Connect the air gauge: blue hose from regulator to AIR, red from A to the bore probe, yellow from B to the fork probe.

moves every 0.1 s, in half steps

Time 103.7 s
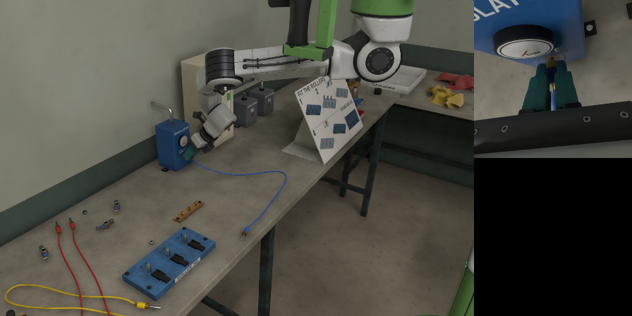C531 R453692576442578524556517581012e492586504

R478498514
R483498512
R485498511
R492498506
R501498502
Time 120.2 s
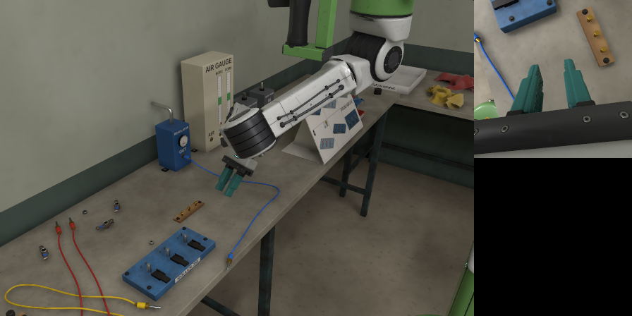C531 R490683501454579459430497571030e508606449

R530500421505462496500
R533502428503462497500
R533500432501462497500e536502457
R534502440497462497500e519494474
R534502445493462499500e505488487
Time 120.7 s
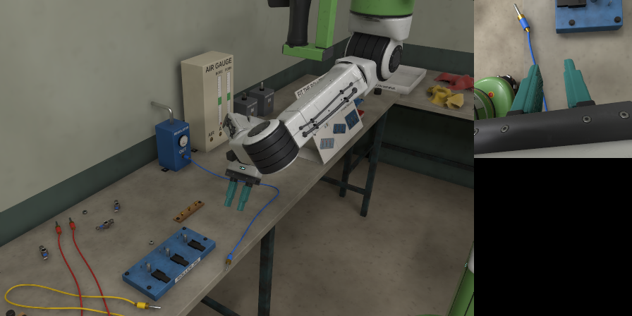C531 R498683483473581448410498544030e518606436

R534508449491464500500e501490493
R531514453491466500500e501492493
R522522461494476501500e506500493
R513526470496484500500
R506518484
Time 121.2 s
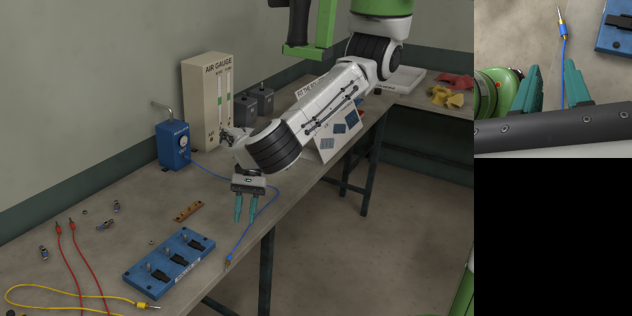C531 R505688472487577438402500520030e519606434

R502508495
hold
hold
hold
hold
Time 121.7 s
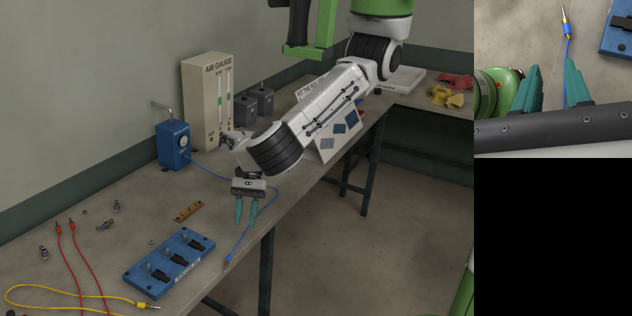C531 R505689471488577437402500519030e520606434

hold
hold
hold
hold
hold
